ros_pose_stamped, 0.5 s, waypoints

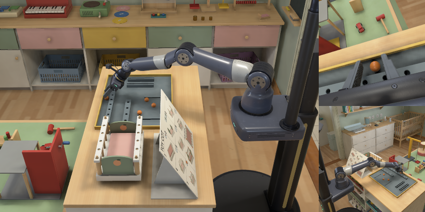R 828 -263 54, 64 -1 -77, -3 -100 -1, 42. Base. Camera 532 1481 1196, 0 -81 -58, -100 1 -2
pose: {position: {x: 0.8283, y: -0.2630, z: 0.0537}, orientation: {x: 0.940, y: -0.015, z: 0.342, w: 0.001}}
gripper: {position: 0.0421}
base: {forward: 0.0000, left: 0.0000, turn_left: 0.000}

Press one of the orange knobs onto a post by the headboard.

pose: {position: {x: 0.8288, y: -0.2632, z: 0.0351}, orientation: {x: 0.940, y: -0.015, z: 0.341, w: 0.001}}
base: {forward: 0.0000, left: 0.0003, turn_left: 0.000}
